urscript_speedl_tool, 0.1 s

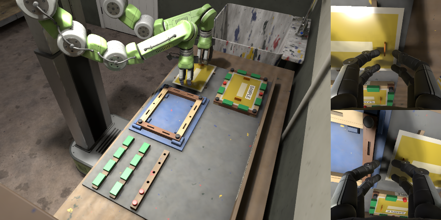R 106 730 896, 8 100 -3, 23 1 97, 24, tips 18 -20 146, 18 20 146, -18 20 147, -18 -20 147. L 218 750 1087, 9 99 -5, 45 0 89, 24, tips 18 20 146, 18 -20 147, -18 -20 147, -18 20 147. Base. Camera 813, 0 72 69, 100 0 0

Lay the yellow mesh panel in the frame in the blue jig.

speedl(in_tool([-0.046, 0.117, 0.047, 0.00, -0.01, 0.61]), a=5) # right
rq_move(208) # right
set_thumb([0.000, 0.000, 0.000]) # right
set_index([0.000, 0.000, 0.000]) # right
set_middle([0.000, 0.000, 0.000]) # right
set_ring([0.000, 0.000, 0.000]) # right
speedl(in_tool([0.000, 0.000, 0.000, 0.00, 0.00, 0.00]), a=5) # left
rq_move(206) # left
set_thumb([0.000, 0.000, 0.000]) # left
set_index([0.000, 0.000, 0.000]) # left
set_middle([0.000, 0.000, 0.000]) # left
set_ring([0.000, 0.000, 0.000]) # left
set_base([0.000, 0.000, 0.00])
